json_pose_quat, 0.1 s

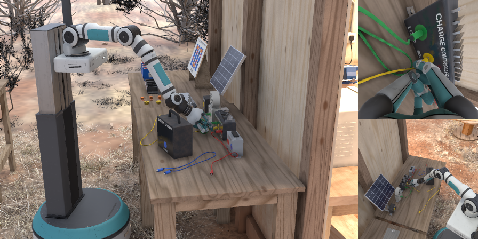R 826 -139 39, 74 22 -63, 45 -86 24, 29, tips 0 32 91, 1 -9 146, -4 9 146, -16 22 108, 18 6 106. Base. Camera 1048 -2422 897, -16 93 -33, 99 17 -1
{"arm": {"position": [0.826, -0.139, 0.039], "rotation": [0.005, 0.864, 0.265, 0.428], "gripper": 0.029, "thumb": [0.000, 0.032, 0.091], "index": [0.001, -0.009, 0.146], "middle": [-0.004, 0.009, 0.146], "ring": [-0.016, 0.022, 0.108], "little": [0.018, 0.006, 0.106]}, "base": [0.000, 0.000, 0.000]}

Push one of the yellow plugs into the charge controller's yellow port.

{"arm": {"position": [0.833, -0.138, 0.042], "rotation": [0.005, 0.861, 0.266, 0.433], "gripper": 0.027, "thumb": [0.000, 0.028, 0.101], "index": [0.011, 0.001, 0.149], "middle": [0.007, 0.003, 0.148], "little": [0.023, 0.008, 0.091]}}
